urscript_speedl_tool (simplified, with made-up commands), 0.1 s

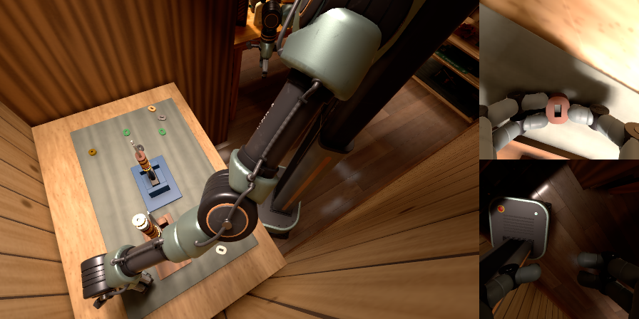R 165 670 822, 6 100 -2, 6 2 100, 37, tips 0 -28 129, 12 27 130, -12 26 131. L -242 775 33, -3 100 6, -83 -6 55, 19, tips 0 17 128, 12 -19 129, -12 -18 130. Base. Camera 1547, 8 87 49, 100 -9 0

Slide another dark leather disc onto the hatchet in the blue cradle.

right: speedl(in_tool([0.000, 0.000, 0.000, 0.00, 0.00, 0.00]), a=5)
right: rq_move(180)
right: set_thumb([0.000, 0.000, 0.000])
right: set_index([0.000, 0.000, 0.000])
right: set_middle([0.000, 0.000, 0.000])
left: speedl(in_tool([0.008, -0.002, -0.032, 0.00, 0.00, 0.00]), a=5)
left: rq_move(248)
left: set_thumb([0.000, -0.015, -0.007])
left: set_index([0.000, 0.000, -0.009])
left: set_middle([0.000, 0.000, 0.000])
set_base([0.000, 0.000, 0.00])
